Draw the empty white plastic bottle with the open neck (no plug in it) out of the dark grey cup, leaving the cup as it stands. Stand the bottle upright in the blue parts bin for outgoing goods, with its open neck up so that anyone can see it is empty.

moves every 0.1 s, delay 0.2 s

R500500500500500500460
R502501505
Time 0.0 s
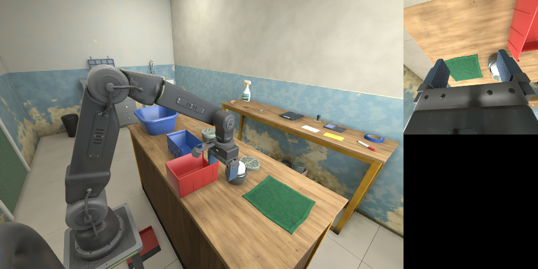C528 R519602370500600500442500581094

R506503512501500499500
R510506523502500497500
R515508533503500496500
R519510541503500496500
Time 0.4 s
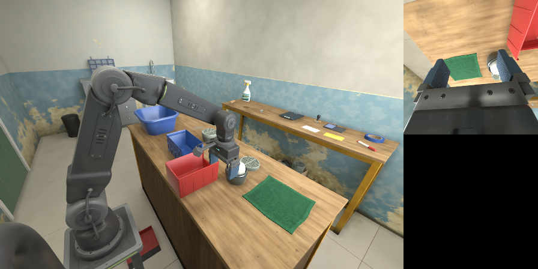C528 R520602373501600501442500581090

R521511545504500495500
R521512547504500494500
R522511548504500494500
R522511548504500495500
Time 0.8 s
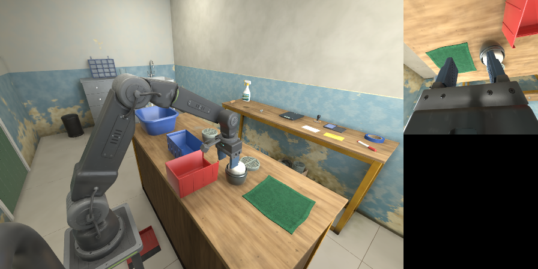C528 R528607391508600506442500581054

R522511548504500495500
R522514546504500494500
R522517544504500494500
R519520536503500495500
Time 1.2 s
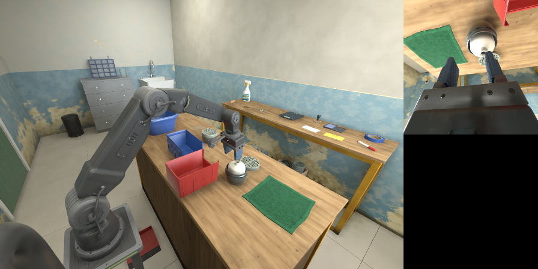C528 R538613414516598511442500581054

R515523525503500496500
R511522514
R506518507501500498500
R503510503
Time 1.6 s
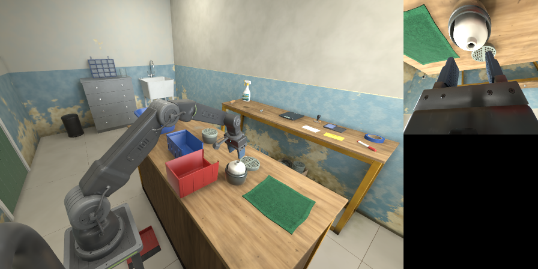C528 R544621425521597515442500581054

hold
R501501500501500500500
R500500500
hold
